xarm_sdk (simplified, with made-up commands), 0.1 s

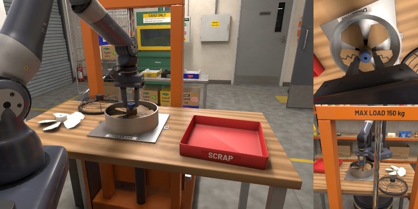R 390 -316 98, 0 -1 -100, 46 89 -1, 41. Base. Camera -437 -262 373, 93 -18 -33, -20 -98 -2
arm.set_servo_cartesian([389.6, -316.4, 97.5, -179.4, 0.6, 152.6])
arm.set_gripper_position(316)
base.move(0.0, 0.0, 0.0)

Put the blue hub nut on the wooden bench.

arm.set_servo_cartesian([389.7, -316.4, 97.3, -179.4, 0.6, 152.5])
arm.set_gripper_position(7)
base.move(0.0, -0.1, 0.0)
